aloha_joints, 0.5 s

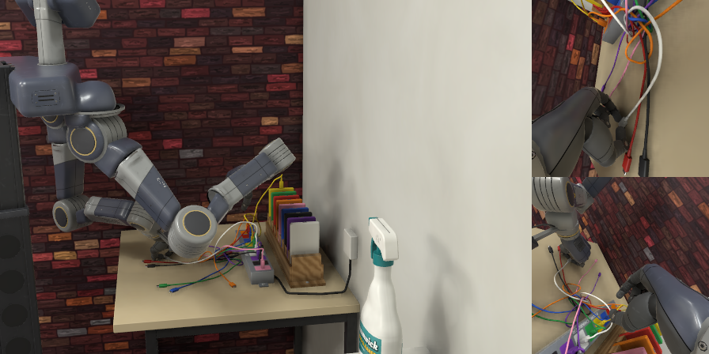R joints 45 52 -59 84 101 -90 -83, 462 -104 188, 12 37 -92, -34 89 31, 11, tips 15 29 125, 16 65 125, 6 44 74, -10 40 66, -21 39 59. L joints -54 5 -10 92 -47 -115 65, 299 72 -1, -12 47 -87, -91 -40 -8, 1, tips 16 -35 106, 18 -57 107, 7 -44 63, -10 -41 57, -21 -41 51. Torso joints 604. Base. Camera -228 -1751 739, 41 88 -26, 91 -42 -1
[-0.945, 0.080, -0.175, 1.608, -0.828, -2.015, 1.133, 0.01, 0.016, -0.035, 0.106, 0.018, -0.057, 0.107, 0.007, -0.044, 0.063, -0.010, -0.041, 0.057, -0.021, -0.041, 0.051, 0.786, 0.916, -1.035, 1.467, 1.762, -1.577, -1.444, 0.11, 0.015, 0.029, 0.125, 0.016, 0.065, 0.125, 0.006, 0.044, 0.074, -0.010, 0.040, 0.066, -0.021, 0.039, 0.059, 0.604, 0.000, 0.000, 0.000]

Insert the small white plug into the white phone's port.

[-1.010, 0.133, -0.116, 1.546, -0.823, -2.012, 1.141, 0.00, 0.018, -0.041, 0.102, 0.020, -0.049, 0.103, 0.007, -0.044, 0.063, -0.010, -0.043, 0.056, -0.021, -0.041, 0.051, 0.787, 0.916, -1.036, 1.466, 1.762, -1.577, -1.445, 0.11, 0.015, 0.029, 0.125, 0.016, 0.065, 0.125, 0.006, 0.043, 0.075, -0.010, 0.041, 0.066, -0.021, 0.039, 0.060, 0.604, 0.000, 0.000, 0.000]
